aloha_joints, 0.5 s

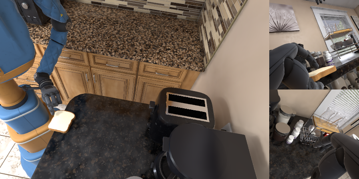R joints 102 9 -90 108 -115 93 -82, 430 42 417, 0 0 -100, 100 0 0, 96, tips 17 -13 122, 29 106 123, 6 107 125, -18 107 121. L joints -17 23 -62 76 -113 -77 150, 231 142 13, 83 -16 -54, -56 -23 -80, 19, tips 17 -22 123, 26 -70 125, 6 -44 75, -13 -41 67. Torso joints 642. Camera 723 180 700, -45 41 -79, 58 81 8
[-0.300, 0.408, -1.089, 1.331, -1.967, -1.348, 2.620, 0.20, 0.017, -0.022, 0.123, 0.026, -0.070, 0.125, 0.006, -0.044, 0.075, -0.013, -0.041, 0.067, 1.788, 0.165, -1.577, 1.882, -1.999, 1.625, -1.436, 1.00, 0.017, -0.013, 0.122, 0.029, 0.106, 0.123, 0.006, 0.107, 0.125, -0.018, 0.107, 0.121, 0.642]

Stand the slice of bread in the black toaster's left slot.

[-0.233, 0.397, -1.073, 1.293, -1.950, -1.313, 2.646, 0.19, 0.017, -0.021, 0.123, 0.025, -0.071, 0.125, 0.006, -0.044, 0.075, -0.013, -0.041, 0.067, 1.789, 0.165, -1.576, 1.883, -1.999, 1.626, -1.435, 1.00, 0.017, -0.013, 0.122, 0.029, 0.106, 0.124, 0.006, 0.107, 0.125, -0.018, 0.107, 0.121, 0.642]
